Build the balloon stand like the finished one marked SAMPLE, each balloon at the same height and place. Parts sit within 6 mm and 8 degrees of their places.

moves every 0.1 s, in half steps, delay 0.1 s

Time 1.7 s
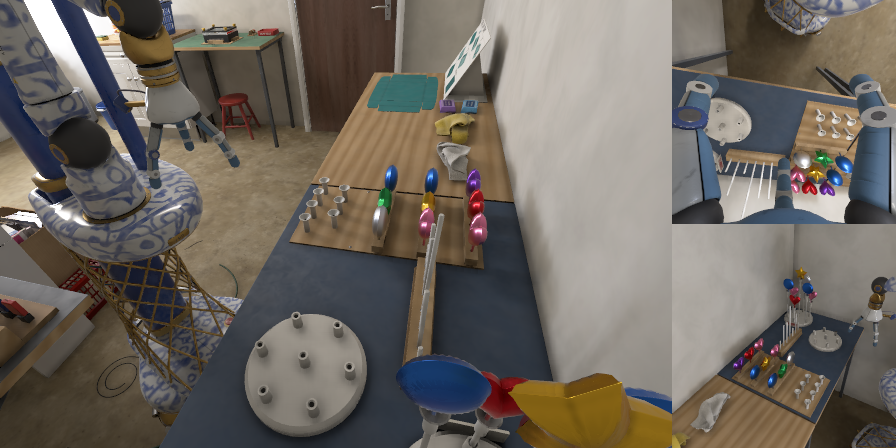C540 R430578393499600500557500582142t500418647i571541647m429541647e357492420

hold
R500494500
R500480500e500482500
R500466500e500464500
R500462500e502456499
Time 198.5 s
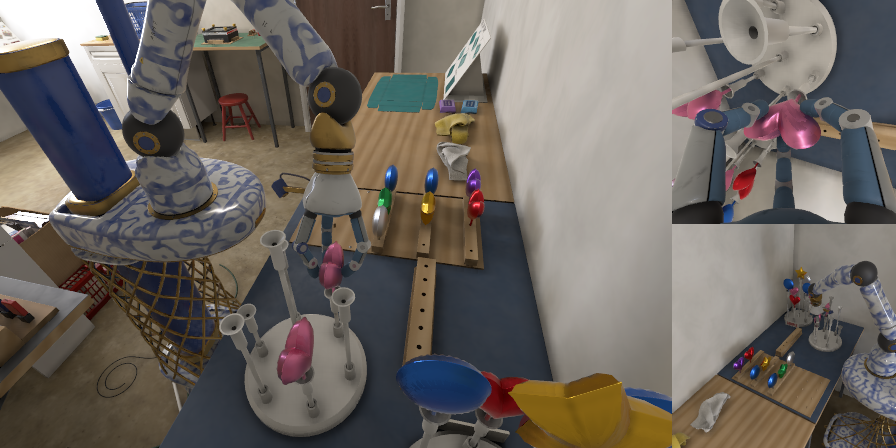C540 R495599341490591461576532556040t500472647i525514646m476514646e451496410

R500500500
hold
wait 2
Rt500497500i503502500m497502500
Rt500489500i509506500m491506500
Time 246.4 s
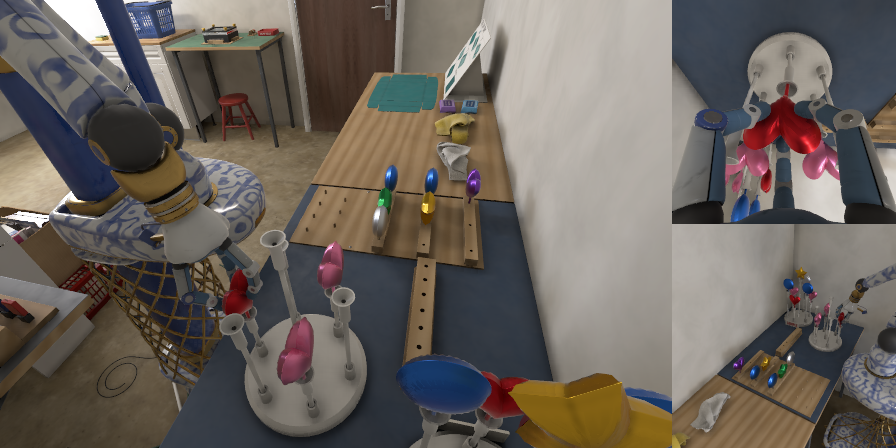C540 R460599330527595487570490571034t500475645i520510646m476513646e388493376

R496502511487504496500t500499501i497502500m505499499
R495502515481506495500t500498501i498502500m504499499
R497502515481508495500m503499499
R497502509487506496500t500498500i499502500m503500499
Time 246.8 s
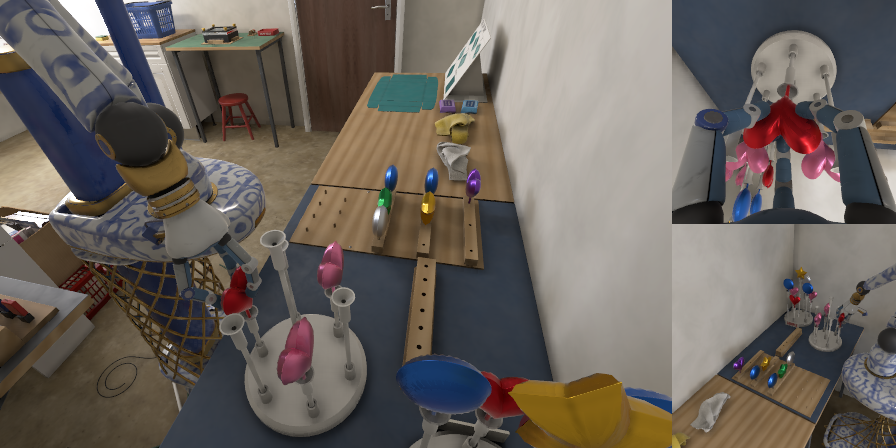C540 R460599331529593479571494570036t500474646i520512646m475513646e391490383

Ri500501500
R498500500i500499499m502500499
Ri500499500
Rm501500500
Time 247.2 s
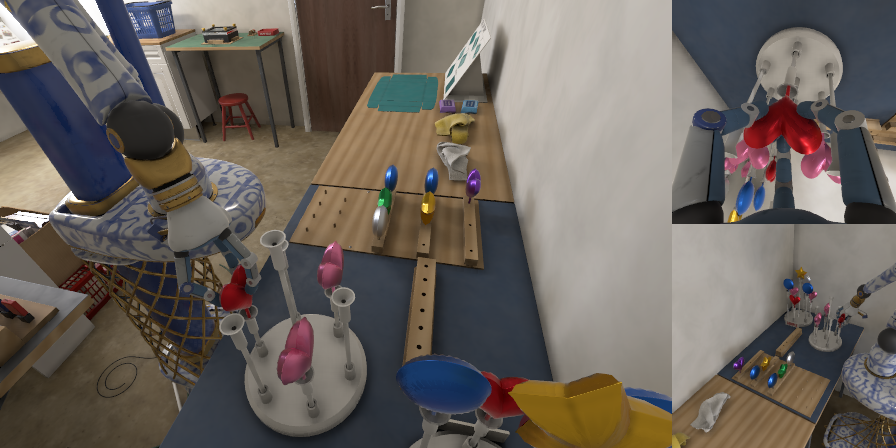C540 R459600332530591473573496568038t500472646i521513646m475514646e394488388

hold
R500498498502500500500i499500500
R498498498
R498498498502500500500
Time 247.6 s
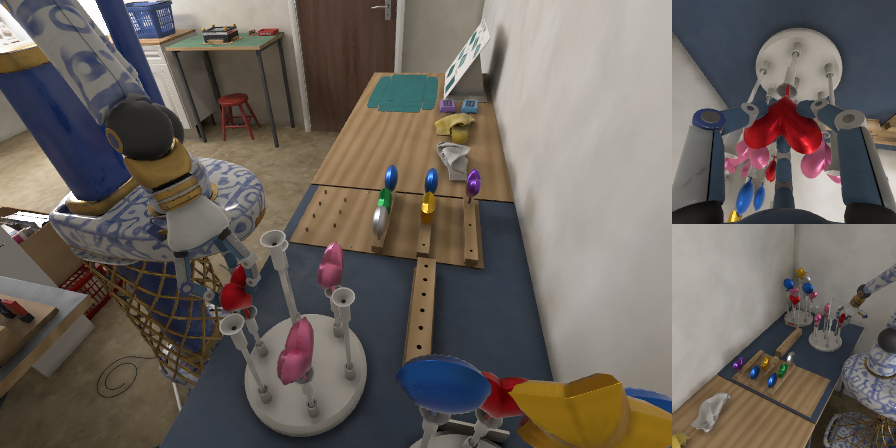C540 R459599332530592473573496568038t500472646i522512646m475514646e393488388

hold
hold
hold
Rt500497501i502502500m499501500
Rt500491501i509506500m493504500
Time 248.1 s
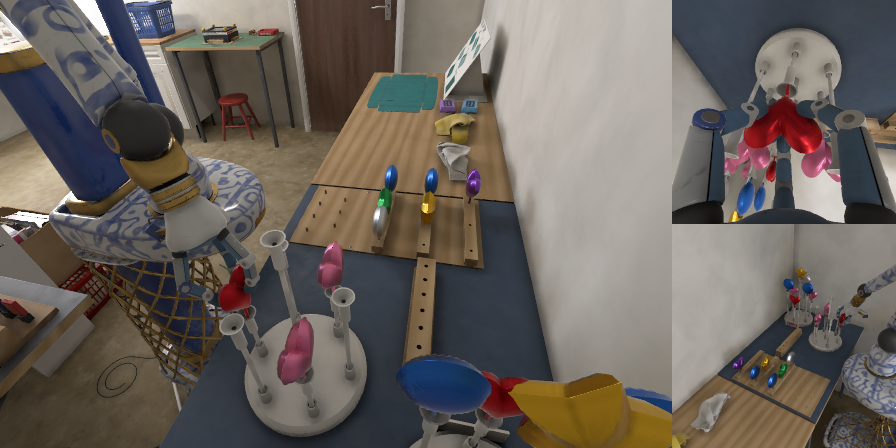C540 R459599332530592474573495568039t500472646i522512646m475514646e392488387

Rt500486501i515509500m488507500
Rt500487500i514508500m489507500
hold
hold
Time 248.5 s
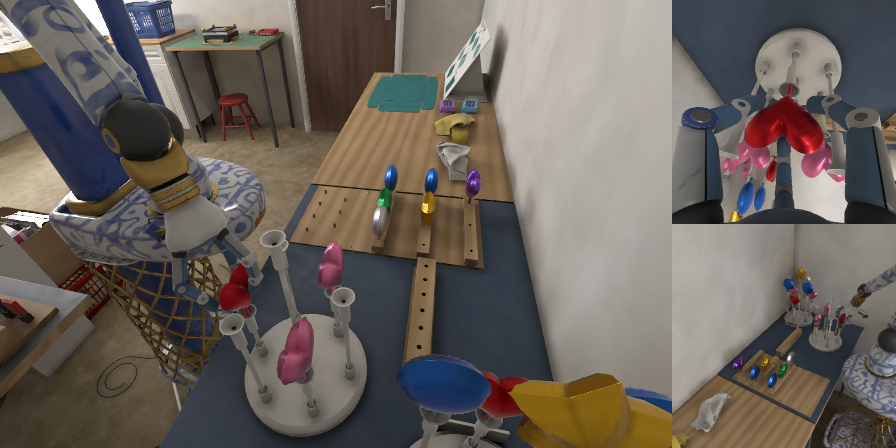C540 R459599332530592474573495568059t500461647i532518647m467519647e392488387

Rm498501500
hold
hold
hold
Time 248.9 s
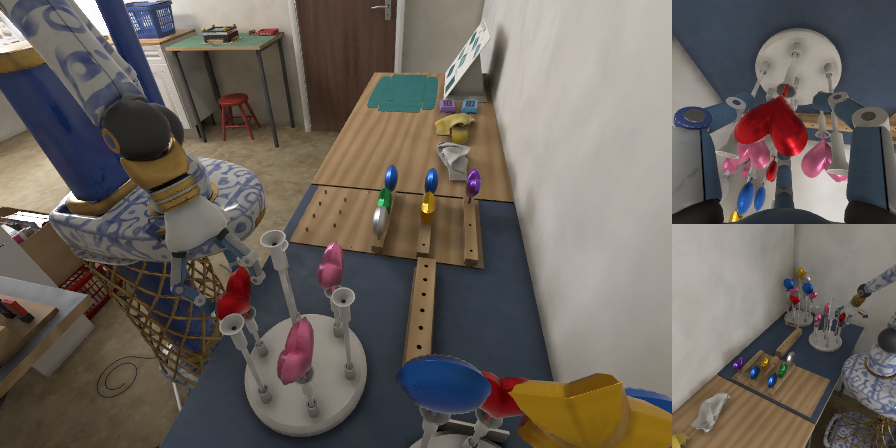C540 R459599332530592474573495568071t500456647i538522647m462522647e392488387

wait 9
R501500492510500500500t500505500i496498500m504498500
R501500484518502501500
R502500479522502500500t500505500i496498500m504497500
R503500481520502500500t500505500i496498500m504497500
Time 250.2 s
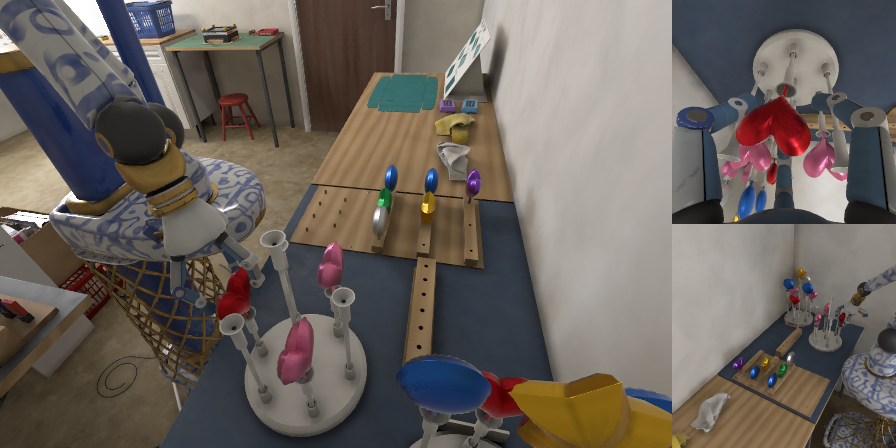C540 R459599331530593478573492568068t500458647i537521647m463521647e389490382

Rt500505500i496497500m504497500
R499500496504500501500t500505500i496497500m504498500
Rt500505500i496497500m505498500
Rt500505500i495498500m504498500
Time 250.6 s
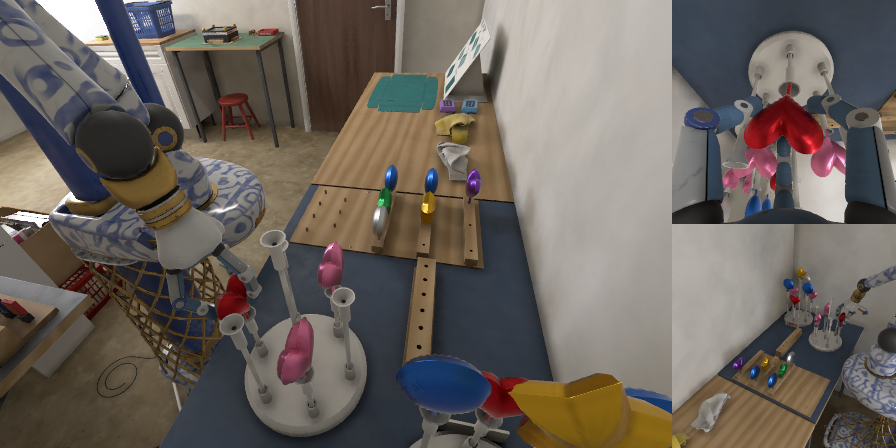C540 R459599329529595489574485566055t500465647i531518647m469518647e386494375

Rt500505500i495498500m504498500
Rt500505500i495498500m504497500
Rt500505500i496497500m504497500
Rt500505500i496497500m504497500
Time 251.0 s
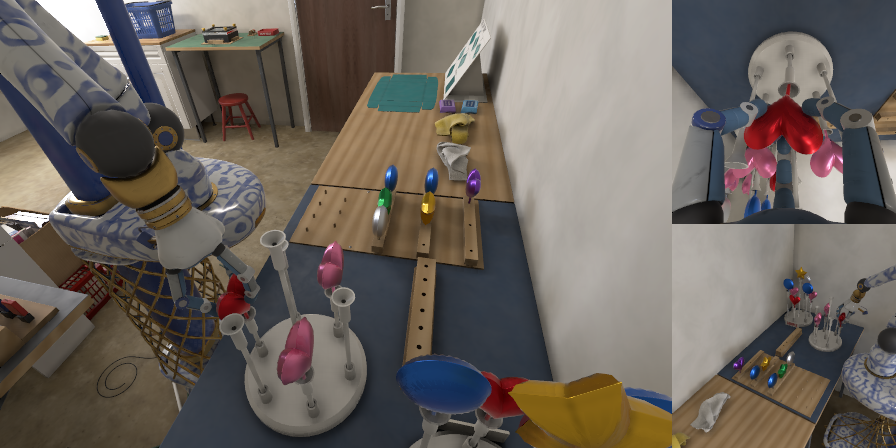C540 R459599329529595489574485566044t500471647i526515647m473516647e386494375

Rt500501500i496497500m500500499
Rt500499500i495498500m500500499
Rt500502499i499499499m502498499
Rt500506498i495497498m507496498
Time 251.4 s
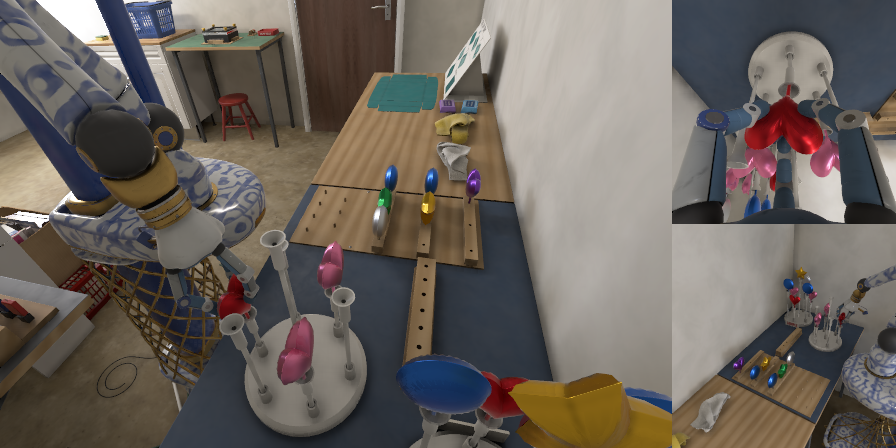C540 R459599329529595489574485566039t500473647i522513647m474515646e386494375

Rt500510497i491495496m512494497
Ri490495496m511494496
Rt500506498i492497497m509494497
R501500504496500499500t500503499i495499498m507495498
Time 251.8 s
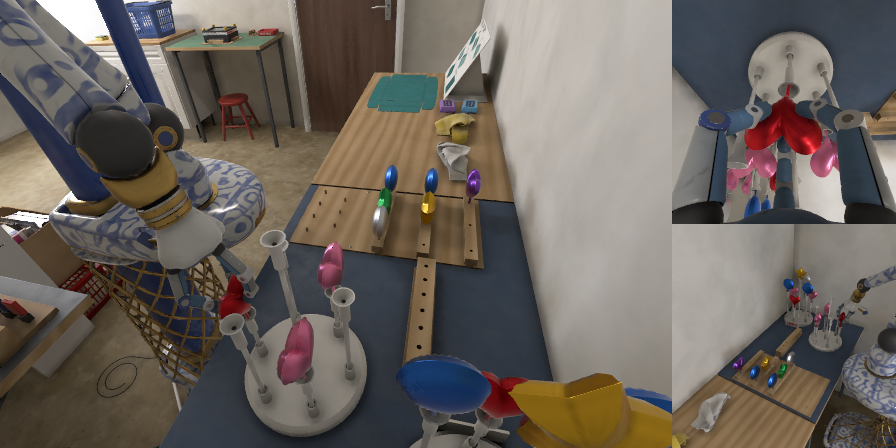C540 R459599329529595489574485566035t500476646i521511646m475515646e386494375

R499500508488500500500t500502499i497501499m505496498
R499500514482500501500t500501500m505497499
R499500518478502502500t500501500i498502500m504498499
R501502516480502502500i499502500
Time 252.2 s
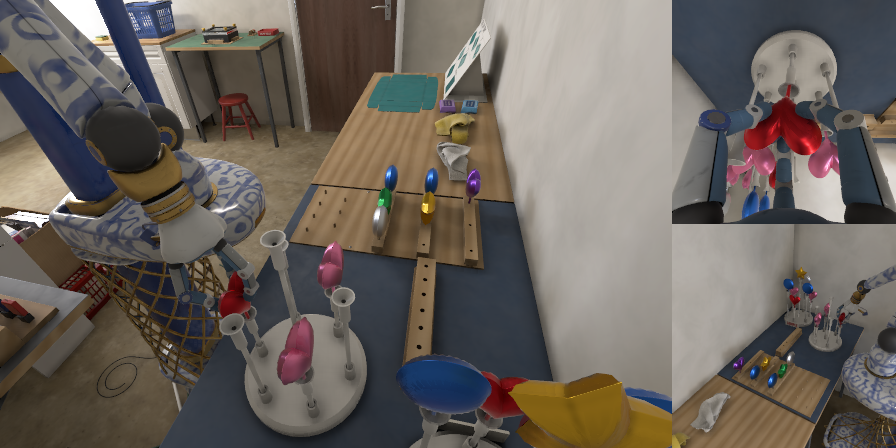C540 R459599329529594483574489566035t500476646i521511646m475514646e389491380

R500502512484500503500t500501500m504498499
R499502506t500500499i500501500m503498499
R498500502498500500500
Rm503499499
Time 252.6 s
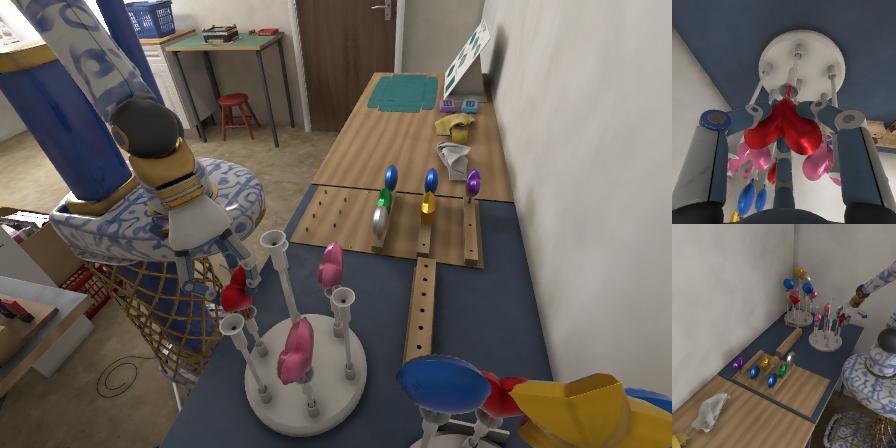C540 R459600332528592471574499567036t500476646i521512646m475515647e397487390

Rt500500501
hold
R498500500499500496500
R496500501499500494500
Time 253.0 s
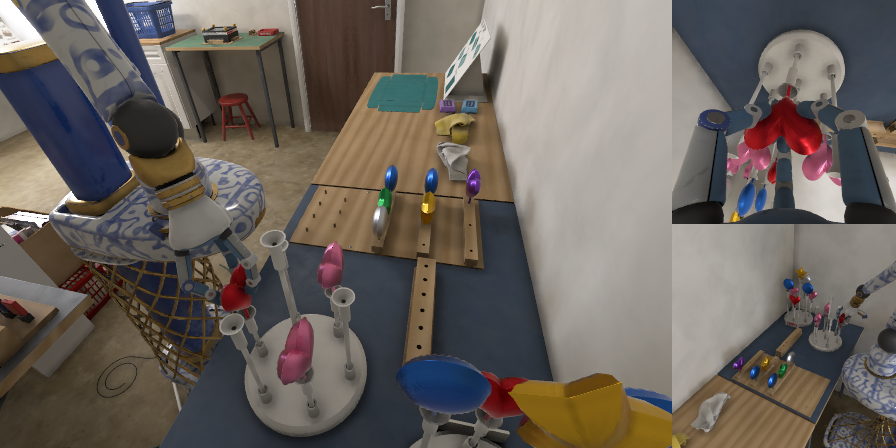C540 R459600332528592471574499567036t500475647i522512646m475515647e396487390

hold
R500500500500500498500
R500500500
hold
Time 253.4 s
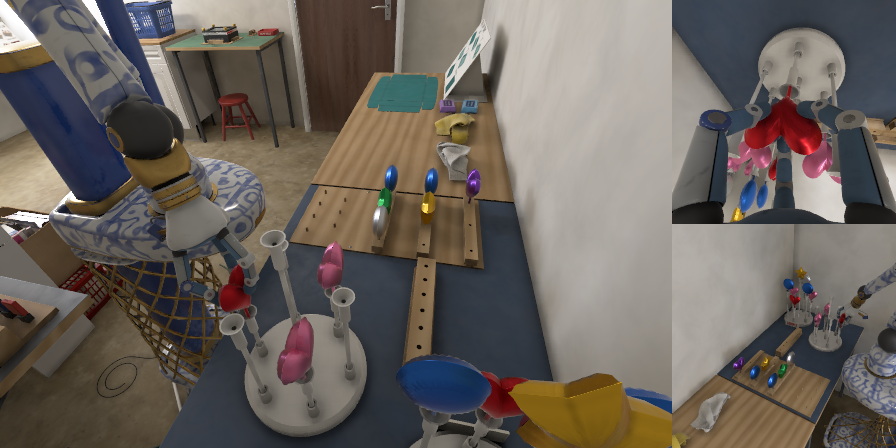C540 R458600332530591471574497567037t500475647i522512646m475515647e395487390

Rt500500499
hold
R502500500
R504498499501500506500
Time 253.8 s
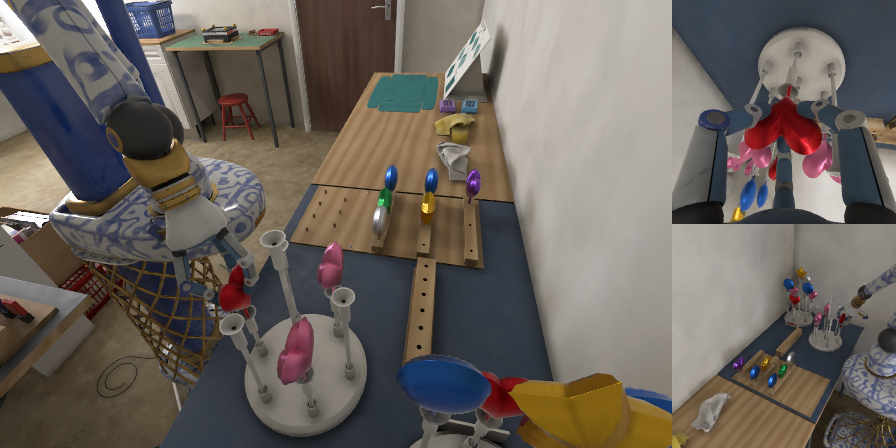C540 R458600332531591471574497567037t500475646i522512646m475515647e395487390

R504498499499500508500
R504498499499500506500
Rm502498499
hold
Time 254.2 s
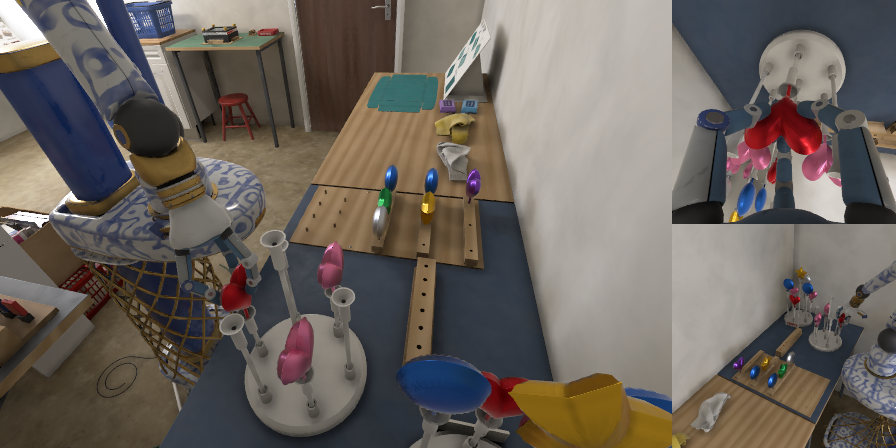C540 R459599332527592470574500567037t500475646i522512646m475515647e397487390

hold
hold
Rm502499500
Ri499500500m501500500
Rt500499500i501500500m499500500
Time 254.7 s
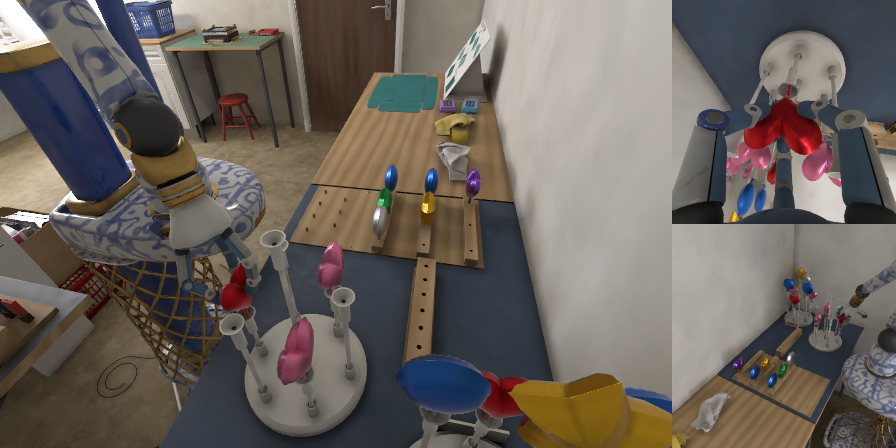C540 R459599332527592470574500567037t500475646i522512646m475514647e397487390

Rt500498500i502501500m499501500
Rt500497500m498501500
Rt500497500i503502500m498501500
Rt500493500i507504500m495503500
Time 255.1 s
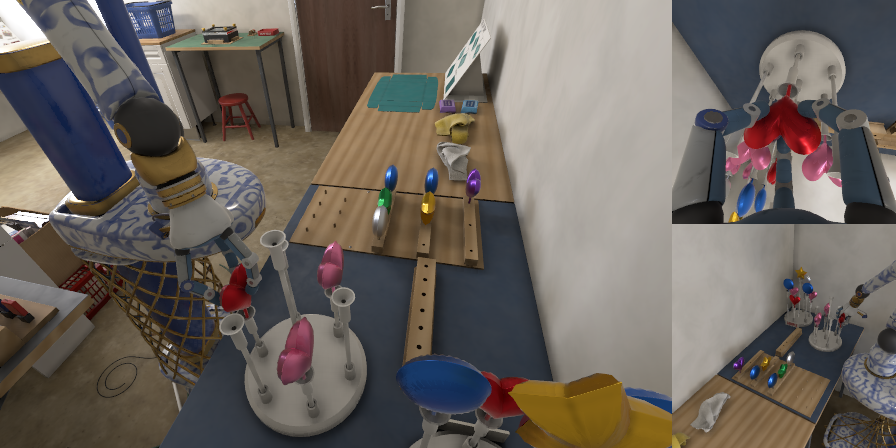C540 R459599332527592470574500567040t500473646i523513646m473515647e397487390

Rt500488500i511507500m490506499
Rt500486500i513508500m489507499
Rm493504500
hold
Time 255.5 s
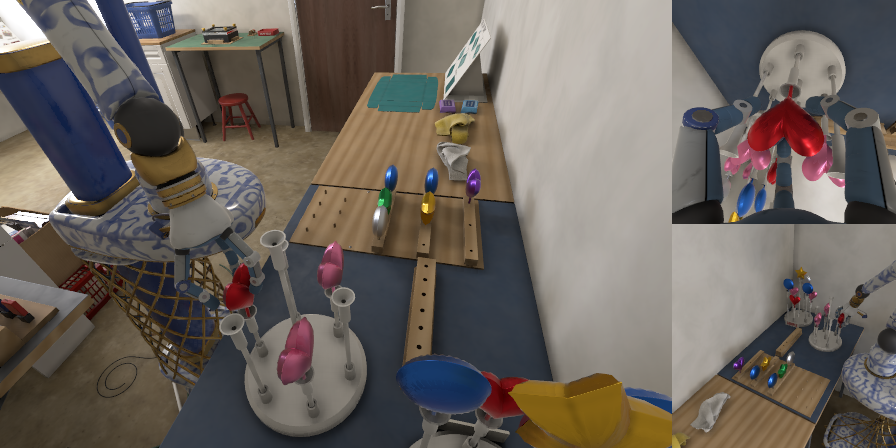C540 R459599332527592470574500567062t500461646i533519646m465520646e397487390

hold
hold
hold
hold
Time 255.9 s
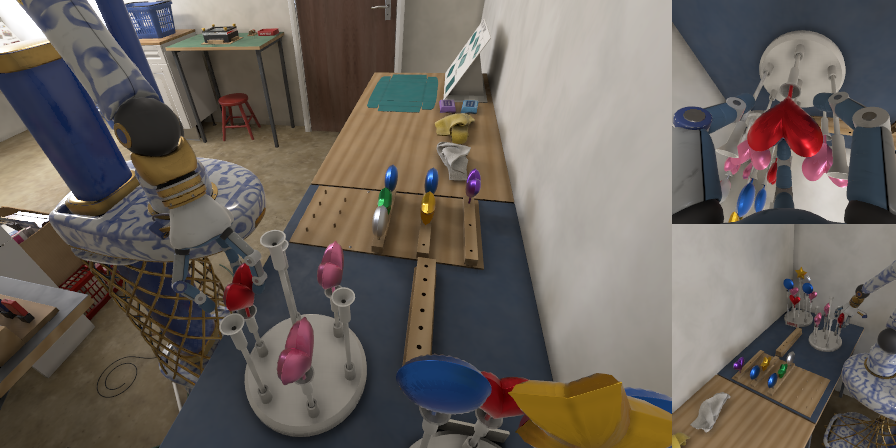C540 R459599332527592470574500567072t500456646i538522646m462522647e397487390

hold
hold
hold
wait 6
R504498497506496501500t500503500i497498500m503498500
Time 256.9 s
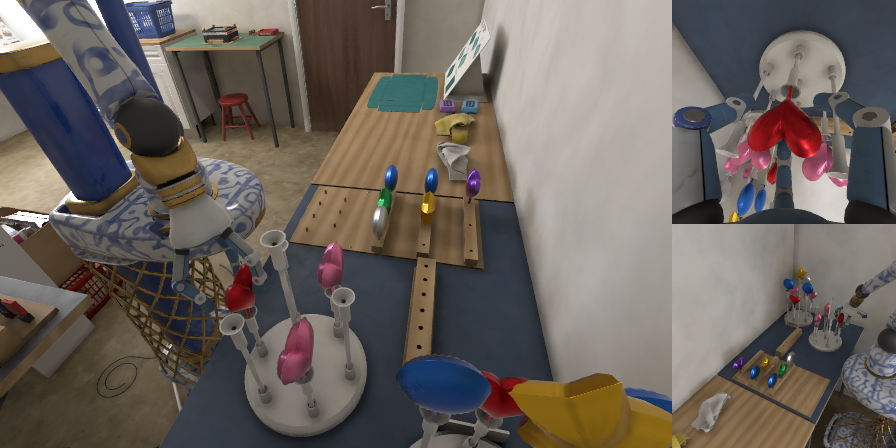C540 R459599332527592470574500567072t500456646i538522646m462522647e397487390

R507498495515490503500t500505500i496498500m504497500
R509498492517488505500i496498500m504497500e467524443
R507500493515488503500t500504500i496498500m505498500e475522452
R506498497511492502500t500504500i496498500m505498500
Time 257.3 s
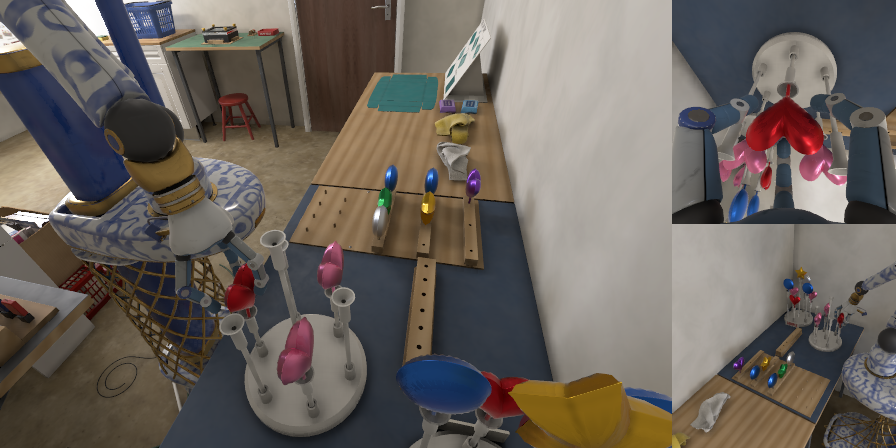C540 R460599332526594479571496571064t500460646i535520646m465520647e392490383

Rt500504500i496498500m505498500
R500500500t500504500i496498500m505497500
Rt500504500i496498500m505497500
Rt500504500i496498500m505497500
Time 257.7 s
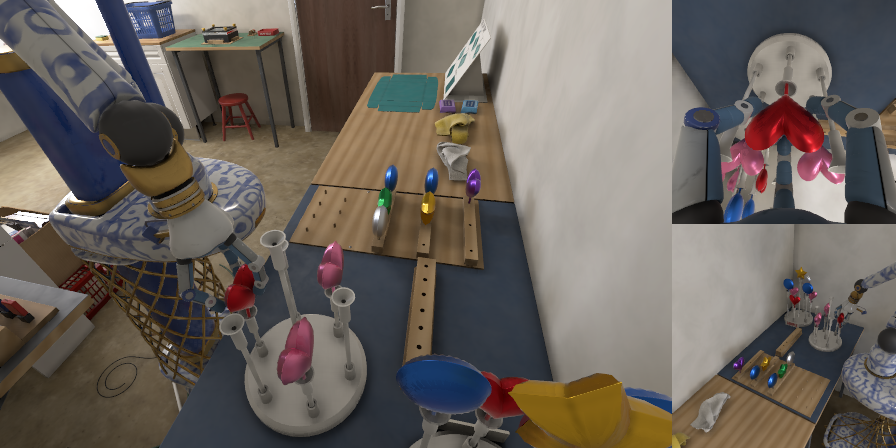C540 R461599331526595485568493573053t500466646i530518646m471517647e390492378

Rt500504500i496498500m505497500
Rt500504500i496498500m505497500
Rt500504500i496497500m505497500
Rt500499500m500499499
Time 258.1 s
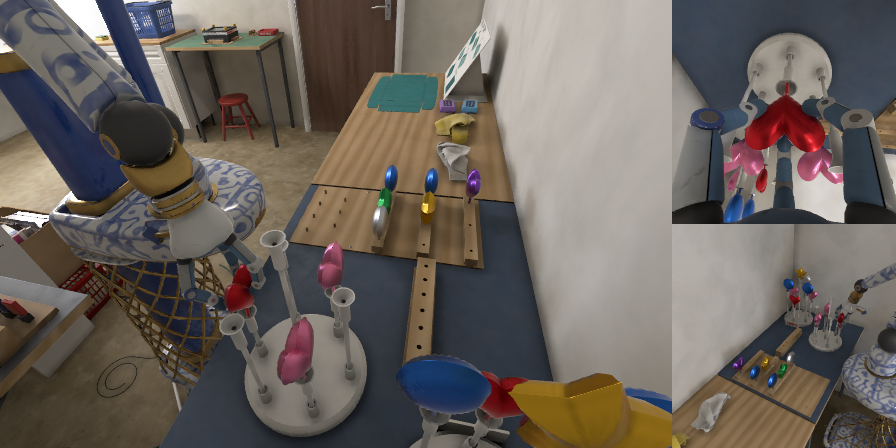C540 R461599331526595485568493573043t500470646i526516646m476514647e390492379

Rt500501500i500499500m502499499
Rt500504499i496498499m506496498
Rt500508497i492496497m510494496
Rt500509497i490495496m511493496
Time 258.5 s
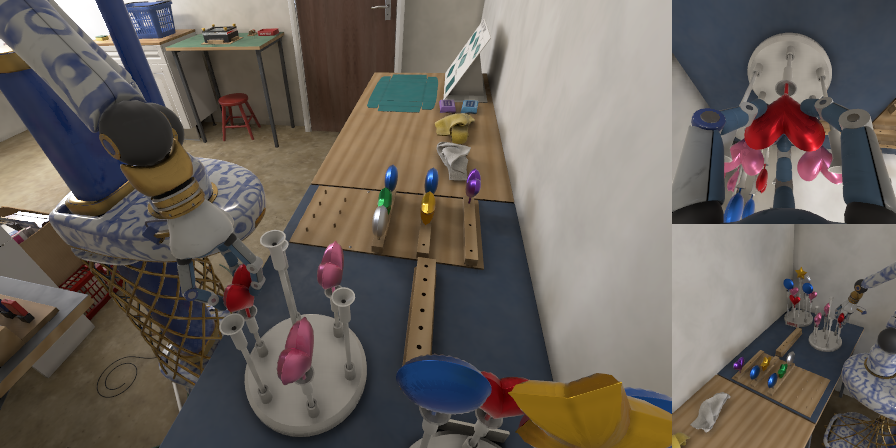C540 R461599331526595485568493573041t500470647i525514647m477513647e390492379

Rm510494496
Rt500507498
hold
Rt500505499i493497498m508495497
R496500501497504494500t500503499i495498499m506496498
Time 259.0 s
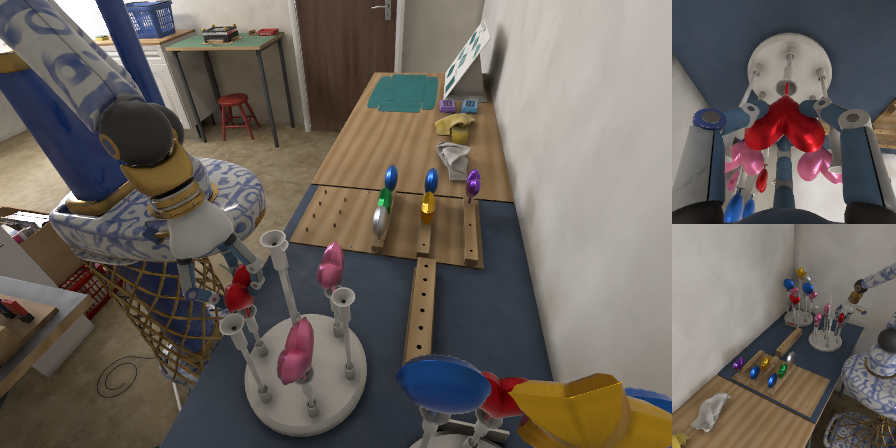C540 R461599331526595485568493573038t500472646i524513646m478513646e390492379

R492500501496508489500t500502499i497499499m505497498
R491500504496510487500t500501500i498500500m504498499
R492500501496508489500i499500500m503498499
R494500501497506492500t500501500m502498499
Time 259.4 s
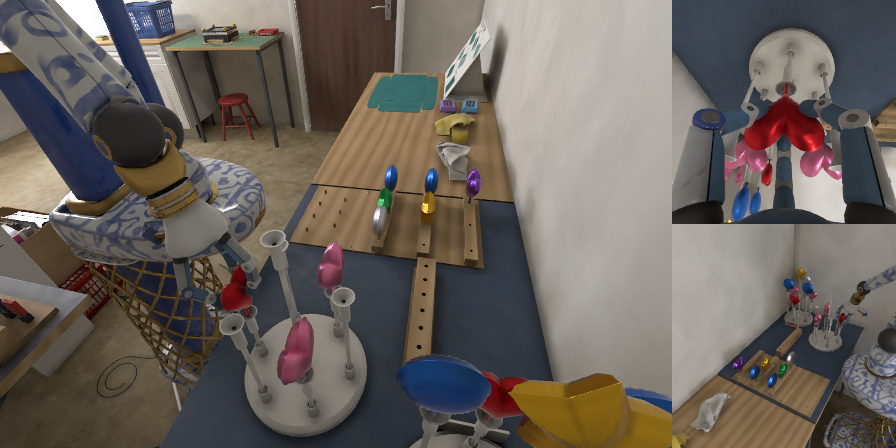C540 R460599332531593481571490570038t500472646i524514646m478513646e388491382

Rt500501500i499501500
Rm502499500
hold
hold
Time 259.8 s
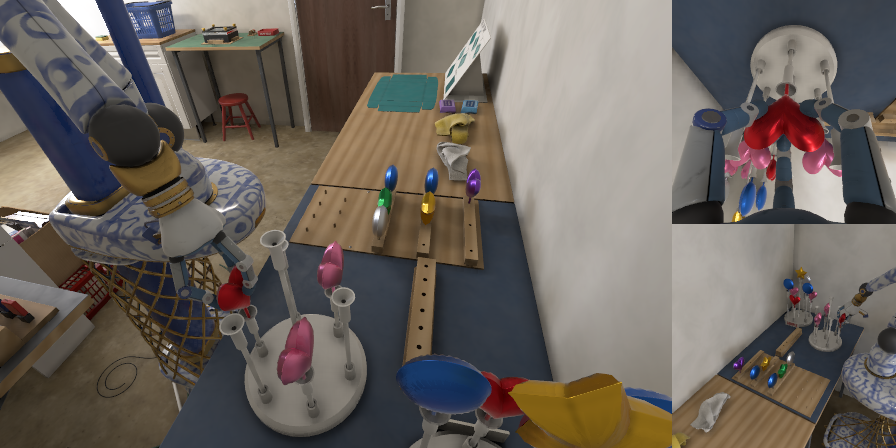C540 R459599332534592479572489568040t500471647i524514646m477513647e387490383

R502500500501500504500t500500499m502499499
R504500499501500506500i500500499
hold
hold
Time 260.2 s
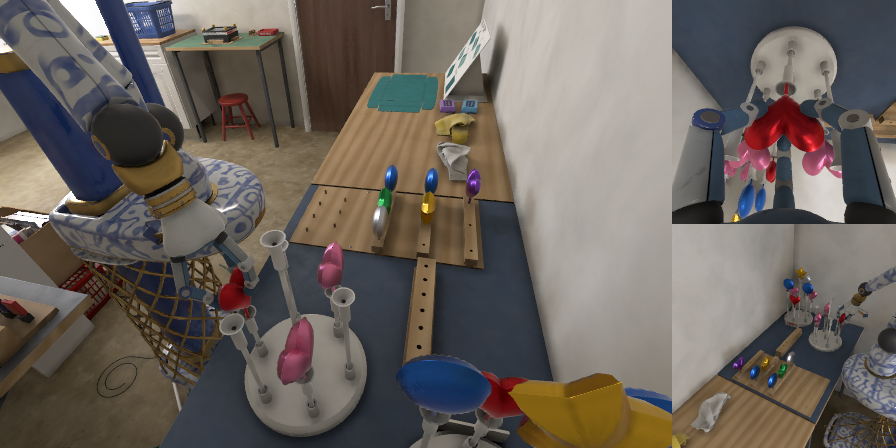C540 R459599332532593479573490568040t500471646i524515646m477513647e389490383

hold
hold
R498500500499500496500t500500501i500500501
R496498501499500492500
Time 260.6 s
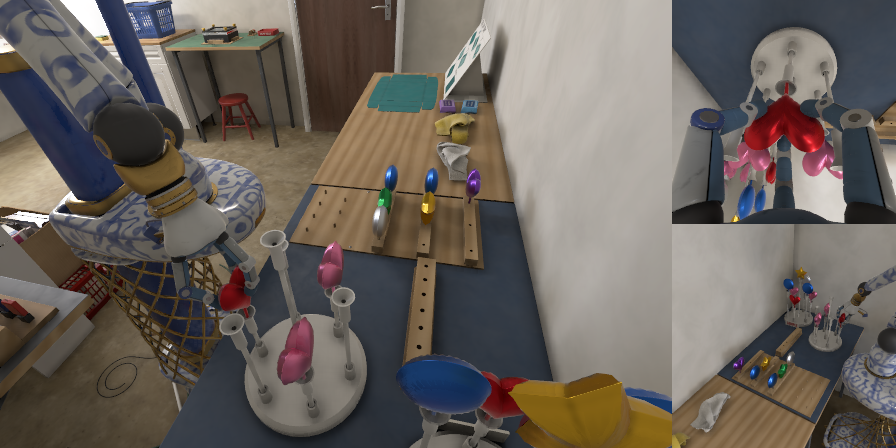C540 R459599332531593479573491568040t500471646i525514646m477513647e389490383

hold
hold
hold
hold
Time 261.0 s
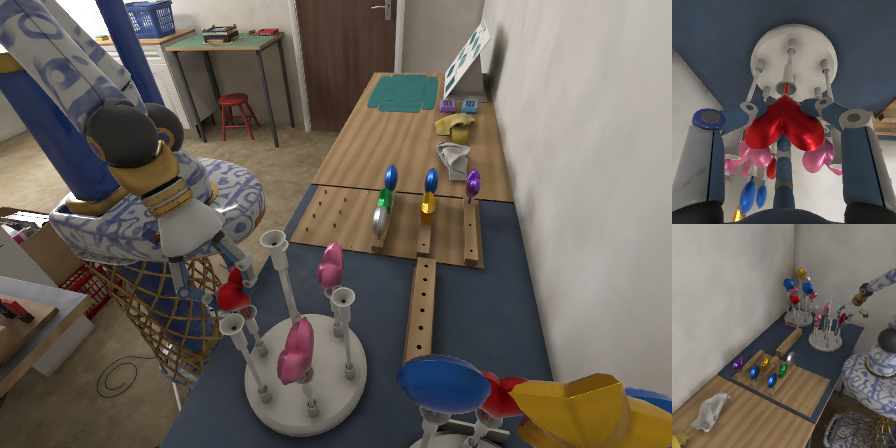C540 R459599332534591479572489568041t500470647i526514647m477513647e387490383

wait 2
Rm501499500
hold
Rt500499500i501500500m499500500
Rt500498500i501501500m499501500
Rt500497500i502501500m498501500
Rt500497500i503502500m498502500
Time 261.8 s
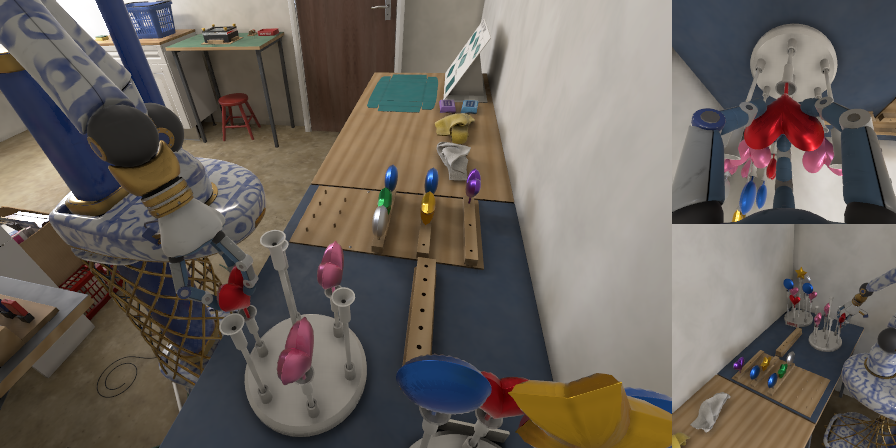C540 R459599332534592479572489568042t500470647i526514647m476514647e387490383

Rt500494500i506503500m493504500
Rt500490500i510506500m489507500
Rt500490500i509506500m488507500
hold
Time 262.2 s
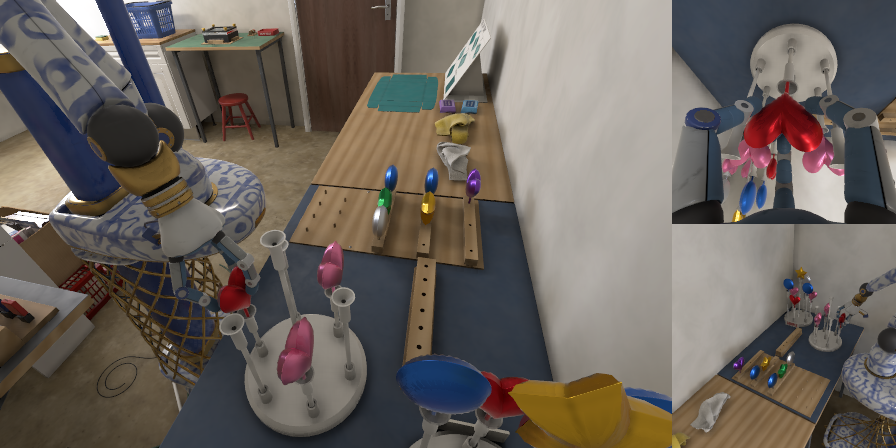C540 R459599332534591479572489568056t500463647i532518647m470517647e387490383

hold
hold
hold
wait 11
R500478500t500499500i501501500m499500500
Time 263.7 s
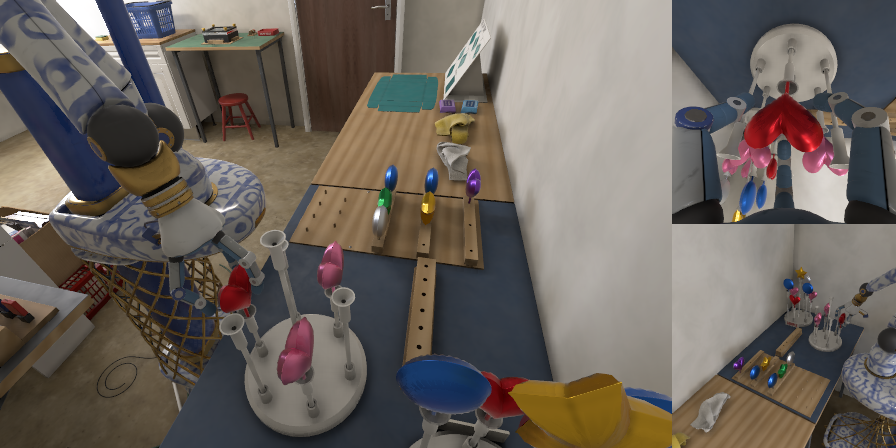C540 R459599332534591479572489568071t500456647i538522647m462522647e387490383

R500458500
R498446500
R500444502i501500500
R508440509502498502500
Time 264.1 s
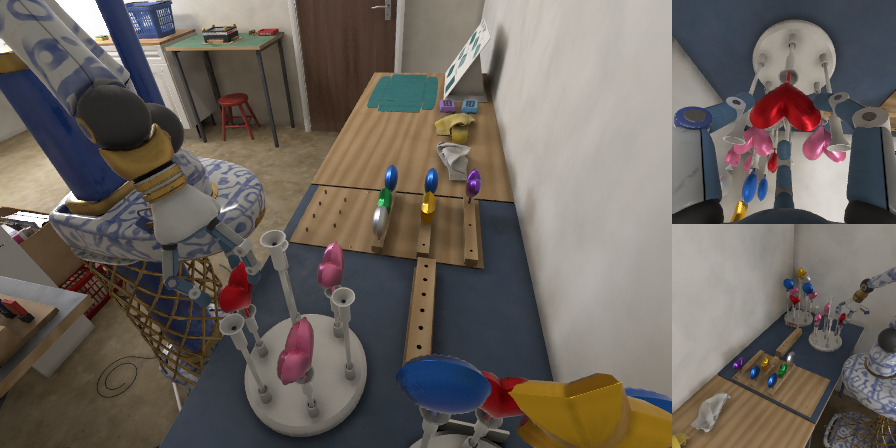C540 R459592332534592479572489568073t500456647i538523647m462522647e383490387

R518436523503498504500
R537446546503498506500
R555464567503498508500
R569486579506498509500
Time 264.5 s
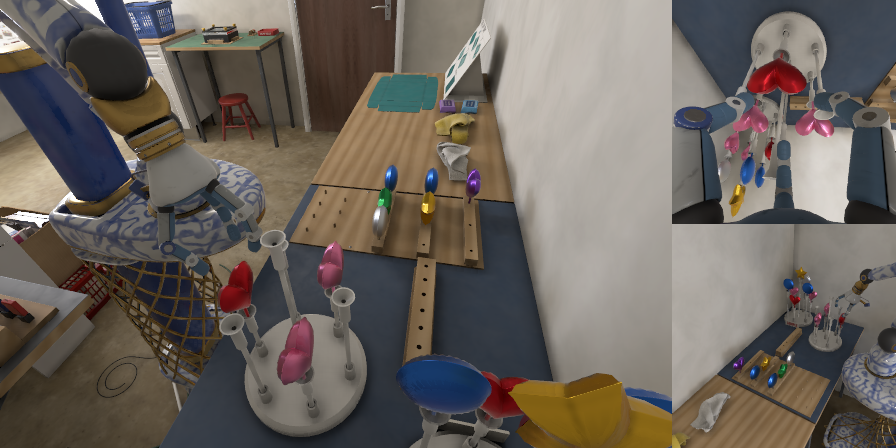C540 R461581335533592480572489568073t500455647i539522647m461522647e381489392

R574506582508498509500
R572522583508498511500
R570530583508496511500
R570538581508496511500
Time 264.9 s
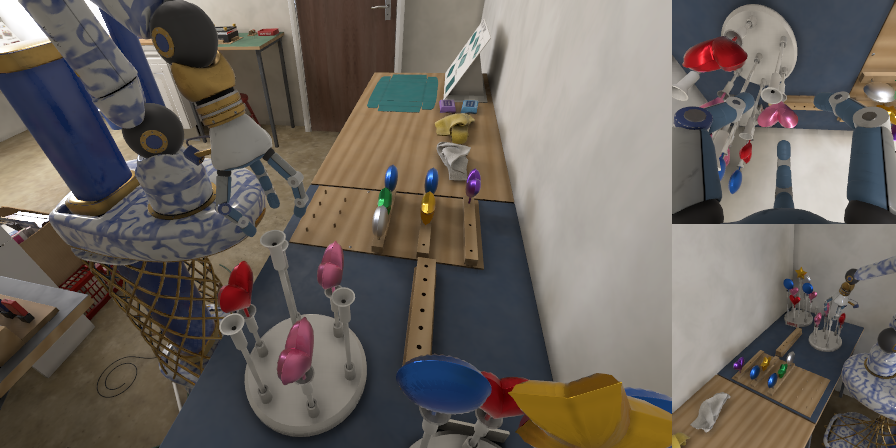C540 R475579352526595484572492569073t500455647i539522647m461522647e395485397

R567542579508496511500
R565546578508496513500
R565548576508496513500
R566550573508498511500
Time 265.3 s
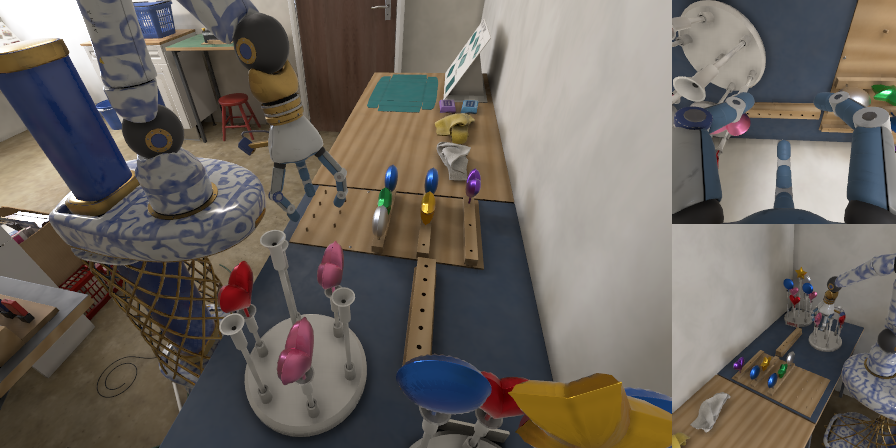C540 R490589371516598490571496570073t500455647i539522647m461522647e418484409

R566552573508498511500
R566552573508498511500
R566554571508496509500
R566552571507496507500
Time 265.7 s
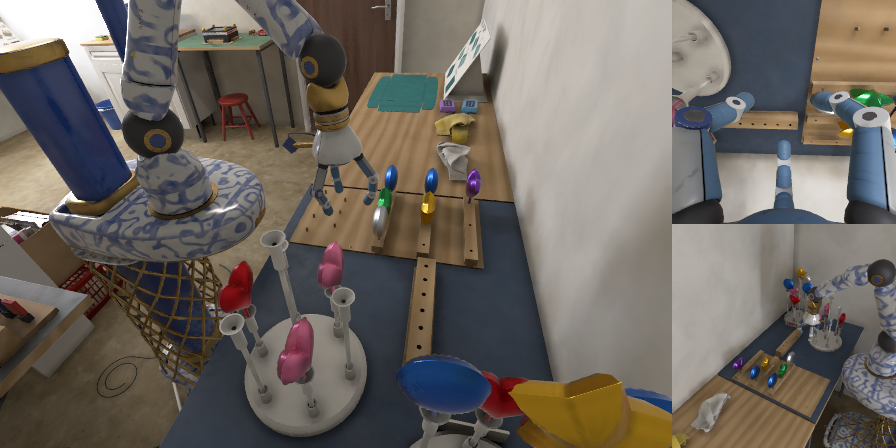C540 R504600387507600495570499571073t500455647i539522647m461522647e440491422

R565548569507498507500
R558540561505500505500
R545530547503500504500
R525514526
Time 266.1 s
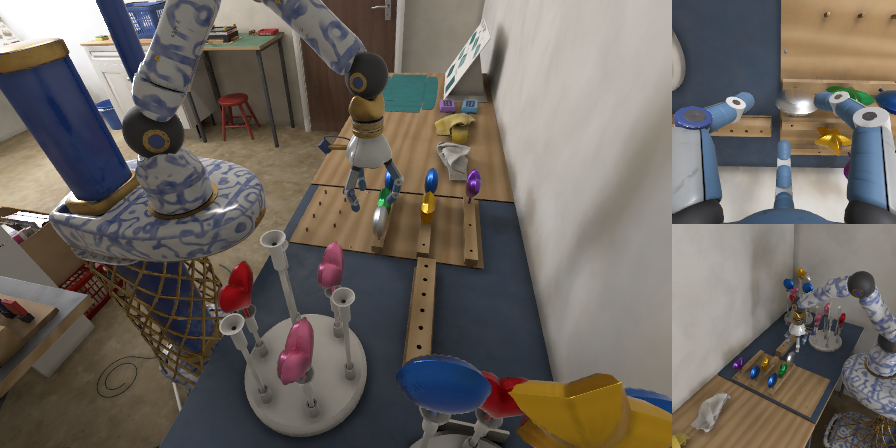C540 R517610401500600499569501572073t500455647i539522647m461522647e454501428

R510504508502498500500
hold
hold
hold
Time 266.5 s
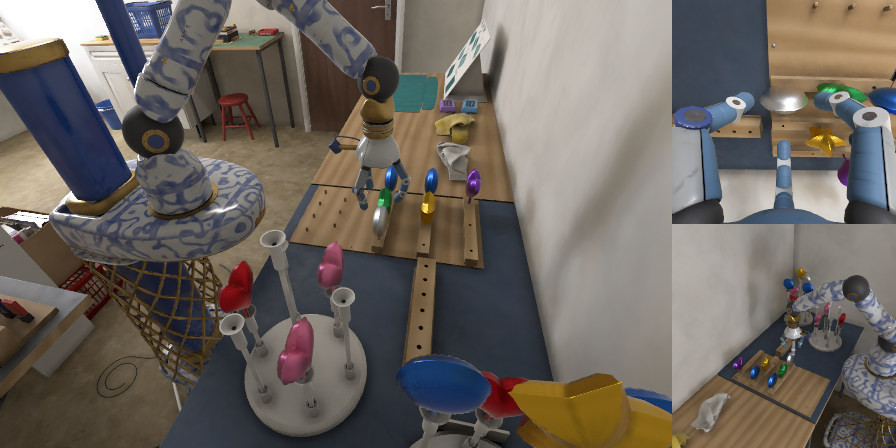C540 R520612405499600500569500573073t500455647i539522647m461522647e457503430

hold
R500516498t500505500i496497500m505497500e507508507
R500534498e516516509
R500544500t500505500i496498500
